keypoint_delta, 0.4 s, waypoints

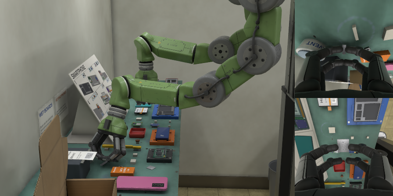R -11 478 1602, 1 100 -1, 100 -1 -9, 21, tips 18 -19 131, 18 18 131, -18 12 128, -18 -12 128. L -153 549 1198, -28 88 -38, 87 7 -48, 4, tips 18 10 130, 18 -10 131, -18 -6 130, -18 7 129. Base. Camera 564, -1 27 96, 100 2 0

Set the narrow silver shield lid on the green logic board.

R501500500514499498484499501t500503499i500495498m500500500r500500500 L547471520516500494522502485t500498499i500503498m500501499r500498499 B500500500
